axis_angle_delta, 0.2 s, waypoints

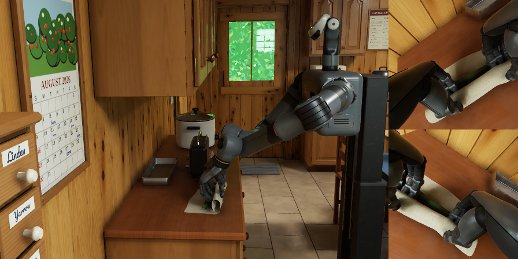R 517 77 954, -22 17 -96, 96 -12 -24, 20, tips 17 23 124, 25 60 126, 6 60 125, -14 60 121. L 533 194 954, -25 -10 -96, -96 13 24, 19, tips 16 -22 125, 24 -57 125, 6 -58 124, -13 -57 122. Base. Camera 607 1682 1519, 0 -98 -20, -100 0 -2

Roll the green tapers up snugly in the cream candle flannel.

right position: 2.4 -0.5 -0.2; rotation: 0.10 0.99 0.00 8.2; gripper: 0.5; thumb: 0.2 2.3 -0.6; index: -0.1 -1.4 -0.5; middle: 0.0 -0.7 -0.3; ring: 0.0 -0.2 -0.1
left position: 2.3 -0.3 0.0; rotation: 0.14 0.99 0.00 8.6; gripper: 0.4; thumb: 0.2 -2.7 -0.7; index: -0.1 1.3 -0.5; middle: 0.0 0.4 -0.2; ring: 0.0 0.5 -0.2
base: 0.0 0.0 0.0
